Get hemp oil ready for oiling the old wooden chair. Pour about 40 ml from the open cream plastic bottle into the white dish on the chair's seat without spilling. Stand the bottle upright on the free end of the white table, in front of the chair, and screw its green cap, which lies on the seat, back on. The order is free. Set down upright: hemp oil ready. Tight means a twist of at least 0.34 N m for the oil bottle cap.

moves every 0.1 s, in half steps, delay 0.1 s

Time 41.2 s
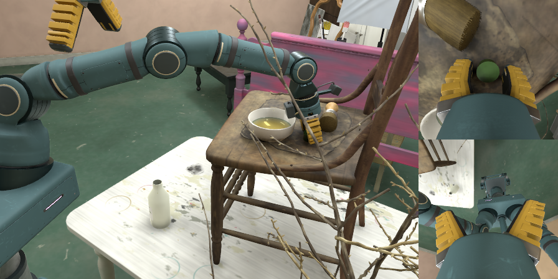C530 R449540410500600500463500407087e373503375 L567627489528596501504500400051e471566475

L500500500500498500460
L500500500500498500460
L500498500500500500460
hold
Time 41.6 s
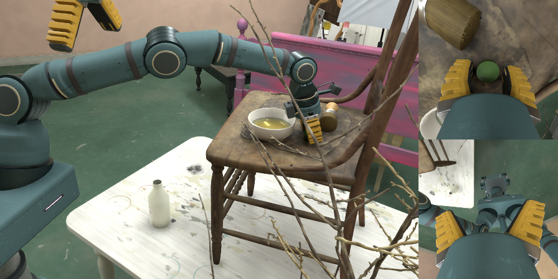C530 R449540410500600500463500407087e373503375 L567627489528596501505500400051e471566475

L500500500500500500463
hold
hold
hold
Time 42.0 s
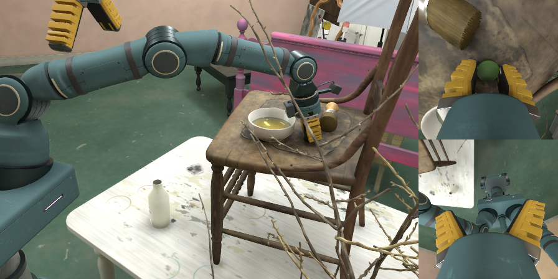C530 R449540410500600500463500407087e373503375 L567627489528596501505500400035e471565475

R499526518502508507500 L502478501
R498554541507518512500 L500452500
R499582562509526519500 L499432502
R496594572512530522500 L495432503
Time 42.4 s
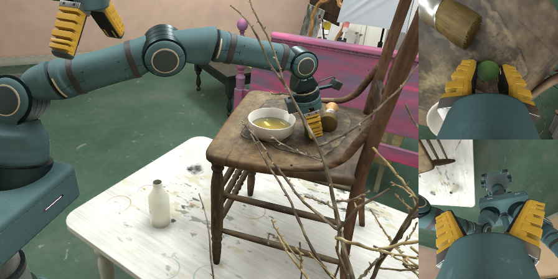C530 R449546414496600502457500409087e375503376 L567622489528596501505500400035e471564475

R495602576514532523500 L479440506500496500500
R496604578517534522500 L455454512499492502500
R495598574517532520500 L430470519499486502500
R493588567518528518500 L414490523499484502500e444400486
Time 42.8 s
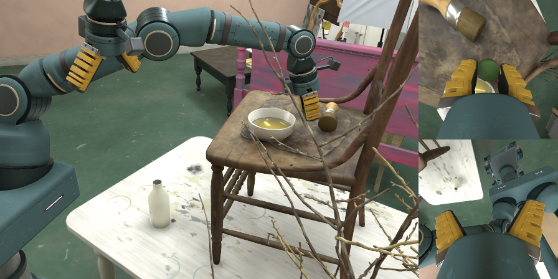C530 R448567430481597514438499422087e384506382 L562610491528596502508500400035e466552474

R495590567518530516500 L400500527499480502500e439406480
R498598572520532516500 L389502530499478504500e435414479
R497606580524534517500 L380500534499476504500e433420480
R495606582525534516500 L377500537499476504500e434430483
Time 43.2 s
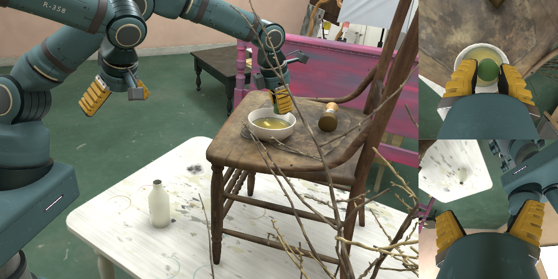C530 R447586444474591531422499437087e393510388 L542608496527596505521499402035e453532471

R496608580526536512500 L377502535499476504500e436440485
R497608580528536512500 L377506535499476504500e437448486
R497606580528536510500 L380512534499474504500e448460477
R497606580529536508500 L382518534499472504500e461472464
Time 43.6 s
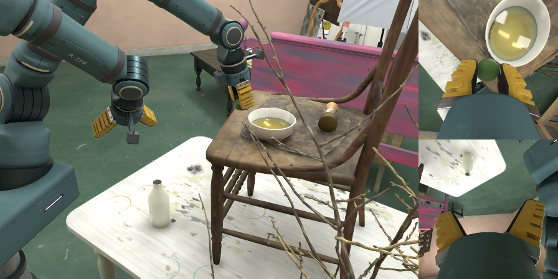C530 R446609462475581553409499458087e406519393 L516609503524597508538498407035e439518468

R497606580527534506500 L384524533499472504500e474484455
R497608580528534504500 L384530533499470504500e485494452
R498596572529532502500 L398532529497472503500e498502458
R497582560525528501500 L416532525497476503500e508508467
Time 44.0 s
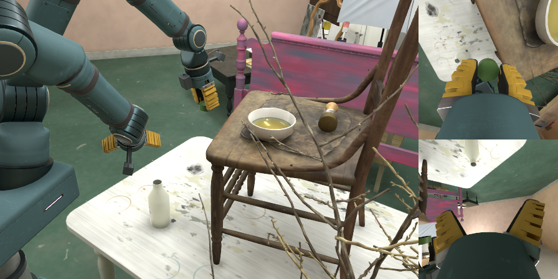C530 R445631479486568572402499482087e424538392 L492613510521597511556497417035e432513461

R501566548519524499500 L432530520499480502500e510510480
R501558546517520499500 L438530519499480502500
R501558548518522497500e525718449 L436534519499480502500e504500507
R502564551520524497500e502718473 L434540520498478501500e496494534
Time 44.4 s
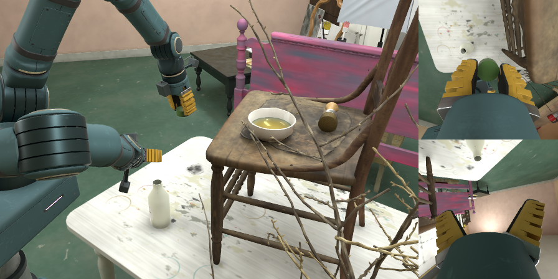C530 R444647490498557582400499499087e440576378 L476620515518598513568497427035e433514457

R504562551521524498500e480694496 L436540519498478501500e492490550
R503560547520522497500e470662510 L441538518498480501500
R501550540516520494500e466624517 L450532515500482500500
R503546534512516495500e465602521 L457530511500484500500
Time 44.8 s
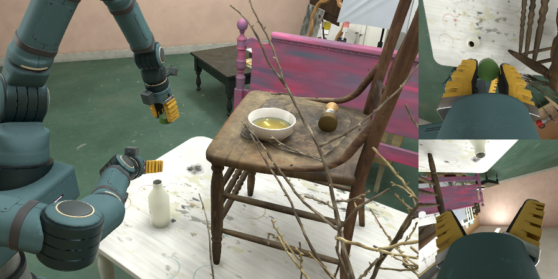C530 R444661501512545588401499515087e438615376 L462628519515598513579496439035e432513467

R501544534511516497500e467584526 L459530511499486502500
R501548534511516497500e481546536 L459530513498486501500
R499546533512516495500e498504549 L461530512498486499500
R499544533512514495500e505484560 L459530511498486499500
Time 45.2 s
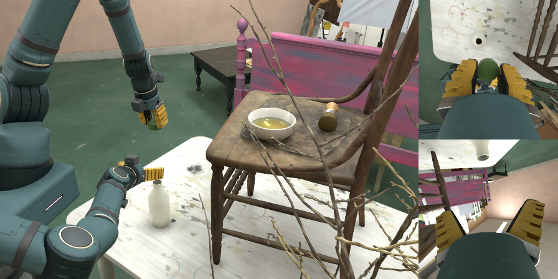C530 R444670508524537590403499526087e432631382 L453635521513598515585496448035e430513477

R497532524509510496500e505486547 L471520508500490500500
R499514512e502494523 L486508504
Re501498504
R501498498 L501500498
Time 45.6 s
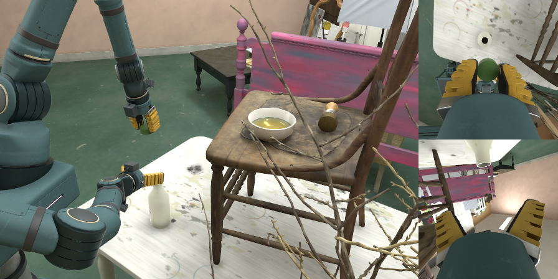C530 R444677513531531590406500533087e433629391 L447639523512598515589496454035e426512489

hold
R500504500 L500504500e506506493
R500512500e500512500 L500512500e506514493
R500524500e500524500 L502526501e503526497
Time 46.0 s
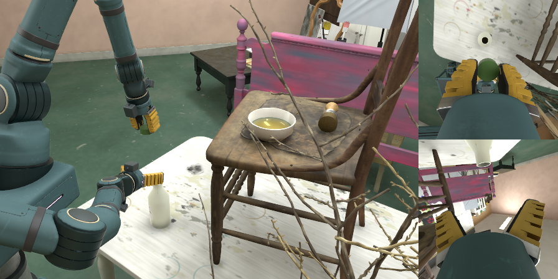C530 R444677513531531590406500533087e433630391 L447639523512598515589496454035e427514488

R500536500e500536500 L500538500e499538502
R500548500e498546499 L500548500e497544512
R500554500e496552499 L500552500e496546522
R502546501e498546499 L499548502e497544516
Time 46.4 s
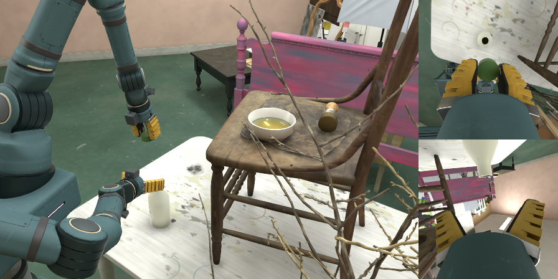C530 R444685513531531590406500533087e433637391 L447647523512598515589496454035e427520489

R502542501e500542500 L500544500e499542504
R501540498e501540498 L501540498e499542498
R500542500e500542500 L501542498e500542500
R500542500e500542500 L499544502e499542504
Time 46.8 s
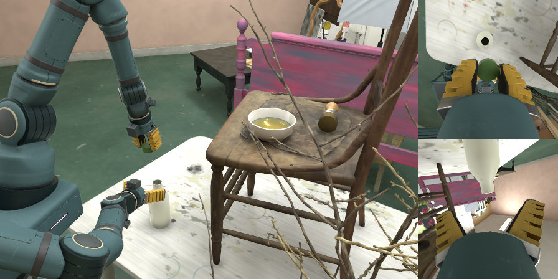C530 R444694513531531590406500533087e432646391 L447656523512598515589496454035e426529491

R500544500e500544500 L499544502e499544504
R500540500e500540500 L500540500e499542496
R500540500e502540501 L501540498e502542494
R500544500e500544500 L500544500e500544500
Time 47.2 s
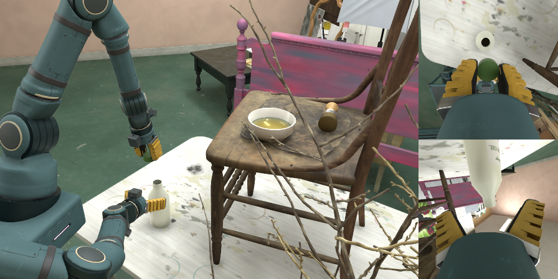C530 R444703513531531590406500533087e432655391 L447665523512598515589496454035e426538491

R500544500e500544500 L499546502e499544504
R500544500e500544500 L500544500e500544500
R500542500e500542500 L501542498e501542498
R500542500e500542500 L500542500e500542500
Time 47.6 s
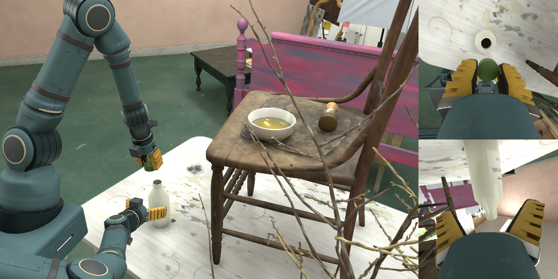C530 R444713513531531590406500533087e432664391 L447675523512598515589496454035e426547491

R500538500e502538501 L498538501e500540492
R500528500e506528500 L500528500e504536472
R500514500e504516499 L501516498e504522478
R500506500e502506501 Le502508492
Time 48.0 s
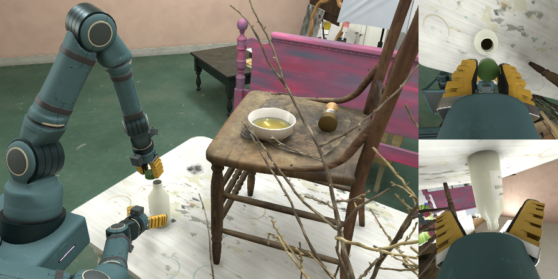C530 R444720513531531590406500533087e433672391 L447682523512598515589496454035e427556489

Le499500502
hold
hold
hold
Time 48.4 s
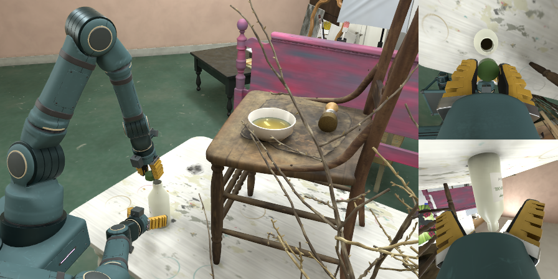C530 R444721513531531590406500533087e433673391 L447683523512598515589496454035e427557488

R506508521e500494523
R515516542e500484556
R519522562e497474582
R520524566e492470593
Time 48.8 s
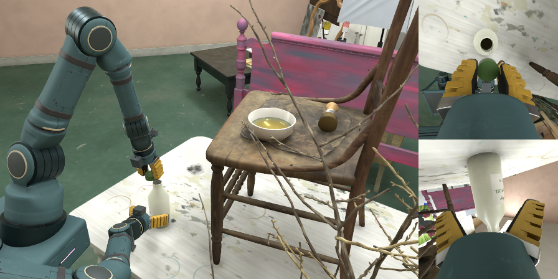C530 R446723519531531590406500533087e433670401 L447683523512598515589496454035e427557488

R519520558e488472584
R516516546e487478567
R513512535e488480557
R509510528e489486547
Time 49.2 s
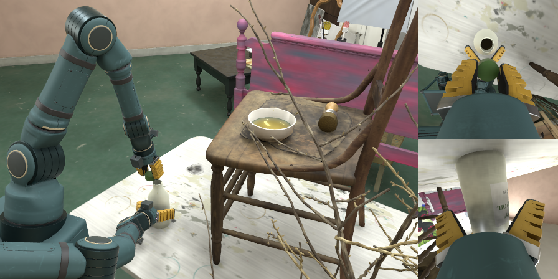C530 R449727529531531590406500533087e431666414 L447683523512598515589496454035e427557488

R506504516e492490527 Le501500498
R503502505e497498510
Re499498502 Le499500502
hold
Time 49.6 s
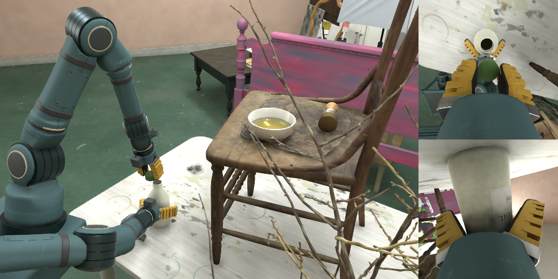C530 R451728533531531590406500533087e429664420 L447683523512598515589496454035e427557488

hold
R500500500500500500460
R500500500500500500460
R500500500500500500460
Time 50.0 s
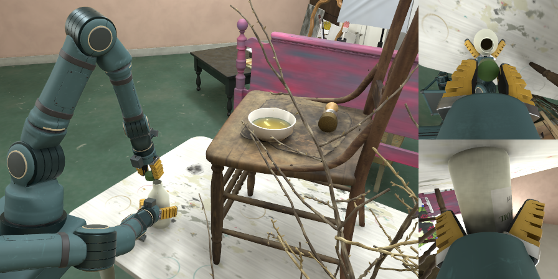C530 R451728533531531590406500533087e429664420 L447683523512598515589496454035e427557488

hold
R500500500500500500460
R500500500500500500490
R500500500500500500490
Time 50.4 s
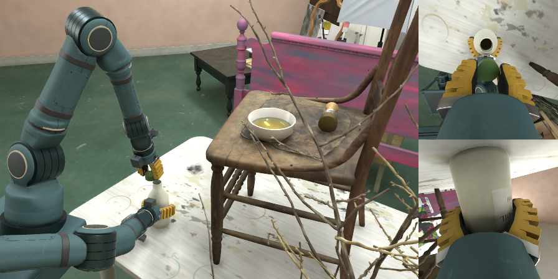C530 R451728533531531590406500533068e429664420 L447683523512598515589496454035e427557488

R500500500500500500490
hold
hold
hold
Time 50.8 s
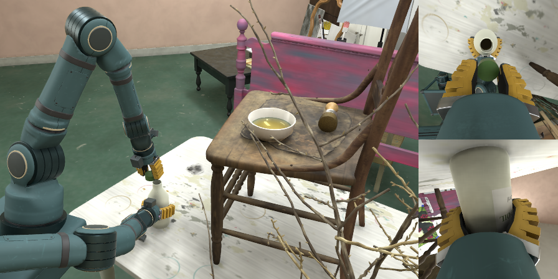C530 R451728533531531590406500533067e429664420 L447683523512598515589496454035e427557488

hold
hold
L507512519495500503500e528516504
L515526536490500505500
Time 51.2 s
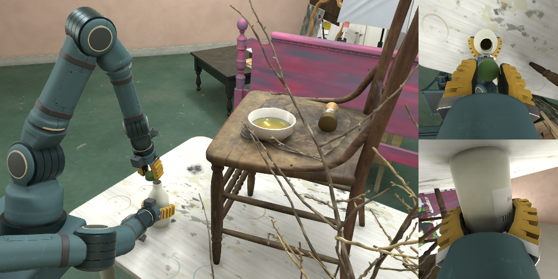C530 R451728533531531590406500533067e429664420 L447683523512598515589496454035e429558488

L516534544488498507500
L514532539490500505500
L509526528493500502500
L506524516
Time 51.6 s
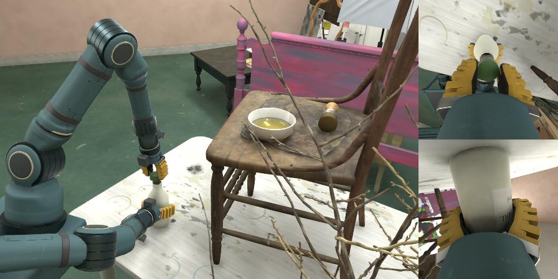C530 R451728533531531590406500533067e429664420 L450689531508599508589496455035e439565489

L503518505
L500512500500500500500
L499508496
L497508495
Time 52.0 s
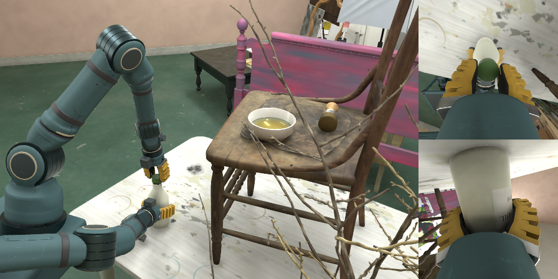C530 R451728533531531590406500533067e429664420 L451693533508600506589496455035e442569492

L495504494502500499500
L497502495505500497500
L500504494508500494500
L500504494510502495500e465486534
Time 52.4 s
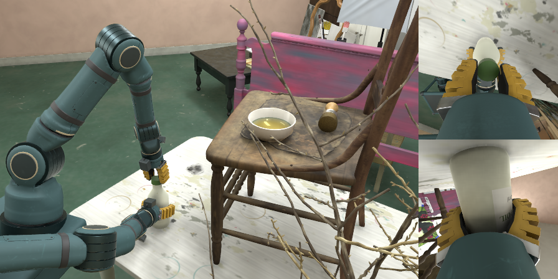C530 R451728533531531590406500533067e429665420 L450694532509599508589496455035e441568494

L497502495510506495500
L497504495507512496500e491498510
L498506499505518497500
L500508500502524499500
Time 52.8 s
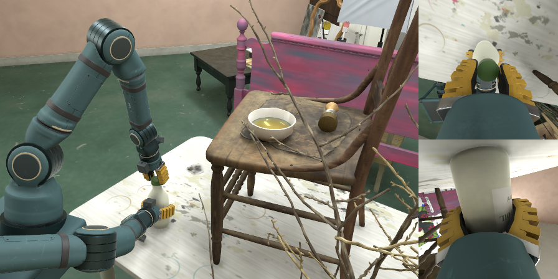C530 R451728532532530590406500533067e429664420 L450694531513598514587495451035e435566500

L500508500502526499500
L500508500502526499500
L500508500502528501500
L500508500502528501500
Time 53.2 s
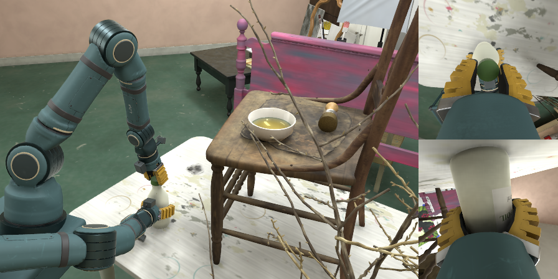C530 R451728532532531589406501534067e429664420 L450694531517598514579495439035e437567497

L498508499502530499500
L500506500501528498500
L500506500500518500500
hold
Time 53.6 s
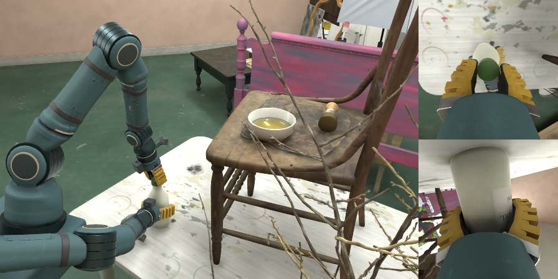C530 R451728533532531590406500533067e429664420 L450695531520597512566495425034e439568496

hold
L497508497504508493500
L496510499510514488500
L498512499511518491500
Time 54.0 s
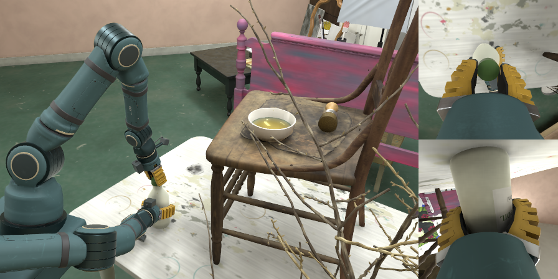C530 R451728533532531590406500533067e429664420 L450695531523597512563495423034e441569495

L499508502505518497500
L498508501500522500500
L500508500500526500500
L500504500500526500500
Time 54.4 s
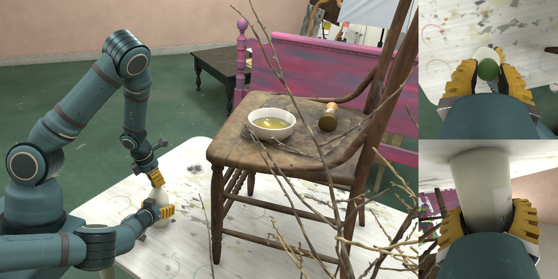C530 R451728533532531590406501533067e429664420 L450697531528595513552496415034e446573493

L500502500500530500500
L499502502500540500500
L499504502500554500500
L499504502500570500500
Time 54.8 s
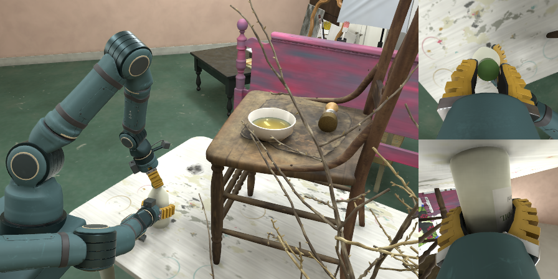C530 R451728533531531590406500533067e429664420 L450697531531595505526497404034e446574496

L499504502500584500500
L499504502500592500500
L499504502500594500500
L501504502499592502500e517522505
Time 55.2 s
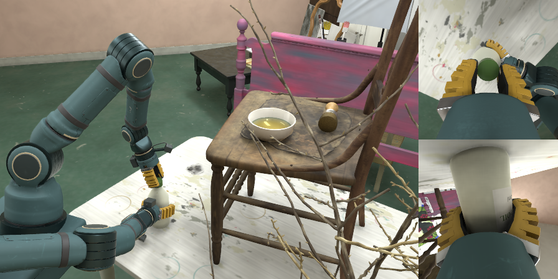C530 R451728533531531590406500533067e429664420 L450697532529595489475497403034e447576499

L501504502499592502500
L502504501500592500500
L500504500500592500500e518520497
L502504501499592502500
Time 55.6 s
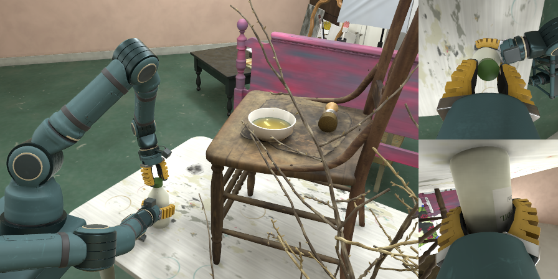C530 R451728533531531590406500533067e429664420 L450697532514595472416497445034e450581499

L502504501499592502500
L502504501500592500500
L502504501500592500500e515510484
L502504501500592500500
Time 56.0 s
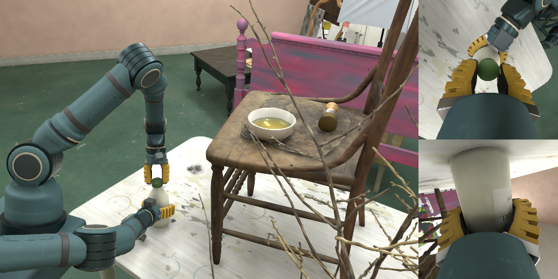C530 R451728533531531590406500533067e429664420 L450697532497595469400497500034e452582498

L502504501500592500500
L502502501502594501500
L502502499502590501500
L502502499502592501500e506496473
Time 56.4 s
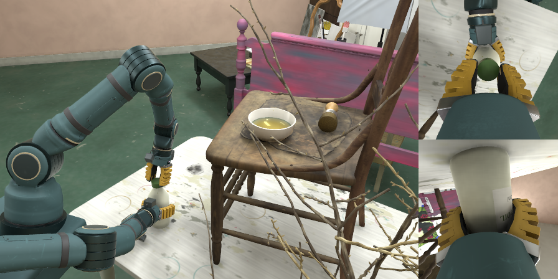C530 R451728533531531590406500533067e429665420 L451697532479595478421497561034e454582494

L500504500500592500500
L501504498500592500500
L501502498500592500500
L501502498502592501500
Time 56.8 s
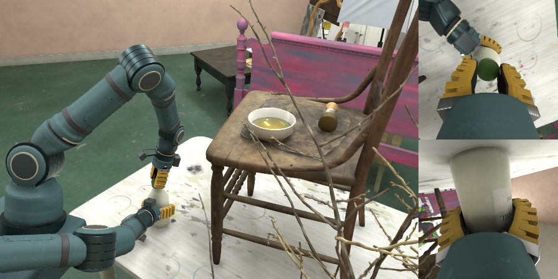C530 R451728533531531590406500533067e429665420 L451697531469595495475497597034e454580489

L501502498502592501500
L501502498500592500500
L501502498500594500500
L500502500500592500500
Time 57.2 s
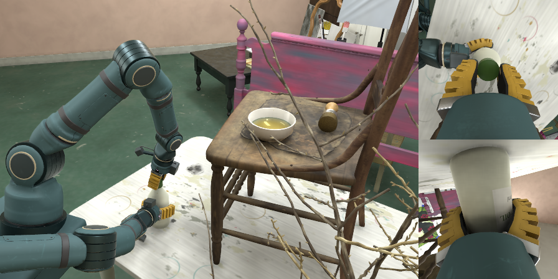C530 R451728533531531590406500533067e429665420 L451698531473595516540496592034e451576486

L500502500500592500500
L500502500500592500500
L500502500500592500500
L498502499500592500500
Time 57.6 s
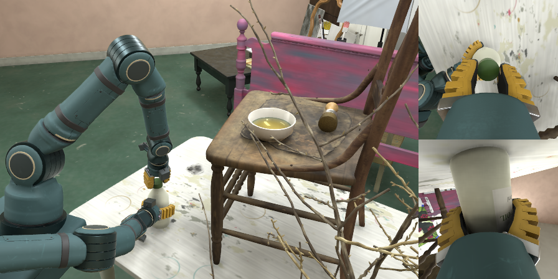C530 R451728533531531590406500533067e429665420 L450698531491595530592497540034e448573486

L498502499501590498500
L498502499500590500500e493498517
L500502500500592500500
L498502501500592500500
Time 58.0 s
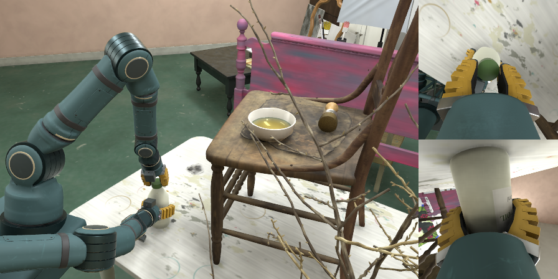C530 R451728533531531590406500533067e429665420 L450698531508595530599496484034e447572487

L498502501500590500500
L498502501500588500500
L499502502500584500500
L499502502500572500500
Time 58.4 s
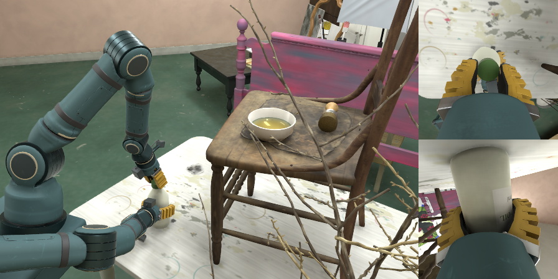C530 R451728533532531590406500533067e429664420 L450698531525595519568496427034e446573493

L499502502500554500500
L498502499499532502500
R499502502500496500490 L498504501499516502500
hold
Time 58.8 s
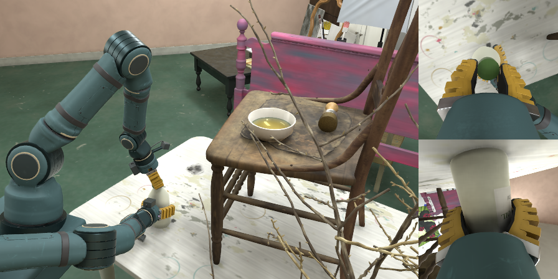C530 R451728533533531589406500535068e429664420 L450698531530595508536496407034e445573496

hold
hold
hold
hold
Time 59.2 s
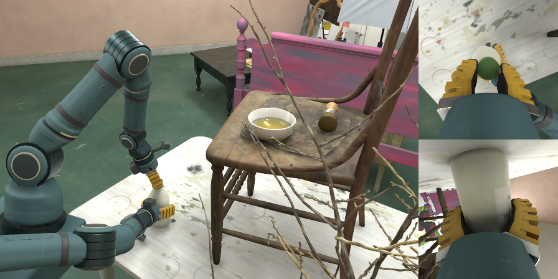C530 R451728533533531589406500535068e429664420 L450698531530595507535496406034e445574497

hold
R499502502500494500514 L500504500500502500539
hold
hold
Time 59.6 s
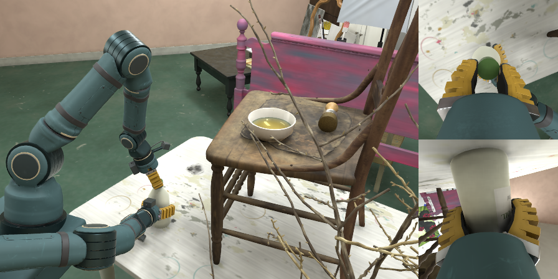C530 R451728533533531589406500534067e429664420 L450698531530595507535496406033e445574497

hold
hold
hold
hold
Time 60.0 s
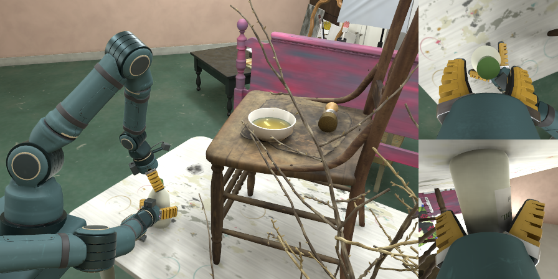C530 R451728533531531590406500533087e429665420 L450698531530595507534496406066e446574497

hold
R496498493e504488499 L500492500
R493494481e512470495 L500480500
R487486465e521460485 L500464500
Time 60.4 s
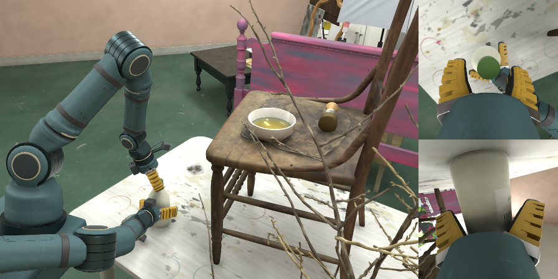C530 R451728532531531590405500533087e430664420 L450698531530595507534496406066e445574497

R482482447e527460464 L501452502
R476476433 L507440504
R473474421 L513430512
R474474426 L516432515e414450502
